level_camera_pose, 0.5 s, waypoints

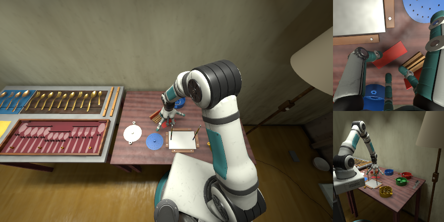R 16 797 439, 0 100 0, -53 0 85, 55, tips 0 -36 146, 112 -36 129, 20 28 146, -21 28 146, -111 -37 130. Base. Camera 847, 0 84 54, 100 0 0
R504699360500600500447500585055t500500500i500500500m500500500r500500500l500500500 B500500500

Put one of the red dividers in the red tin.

R504702360500600500447500585057t500499501m501501500r499501500l499500499
